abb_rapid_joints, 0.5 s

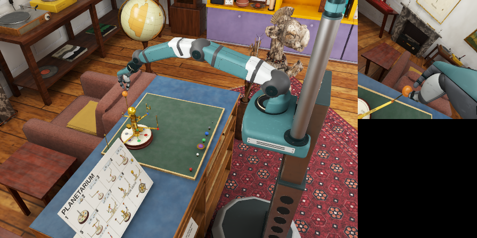R joints 7 70 45 27 7, 843 -77 266, 2 7 -100, 98 -21 0, 5, tips 15 32 125, 16 61 126, 6 44 75. Torso joints 863. Base. Camera 12 1090 1241, 30 -69 -66, -93 -37 -4
MoveAbsJ [7.0,70.4,44.7,27.5,6.7], vmax, fine, tool0;
g_MoveTo 5.3;
Set_thumb [14.5,31.8,125.0];
Set_index [15.5,60.7,125.6];
Set_middle [6.5,43.6,74.6];
Set_torso [862.5];
Set_base [0.0,0.0,0.0];

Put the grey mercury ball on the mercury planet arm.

MoveAbsJ [9.7,48.1,87.9,6.9,2.8], vmax, fine, tool0;
g_MoveTo 11.0;
Set_thumb [15.5,28.8,125.0];
Set_index [14.6,65.1,125.6];
Set_middle [6.4,43.6,74.7];
Set_base [-0.1,0.0,0.0];
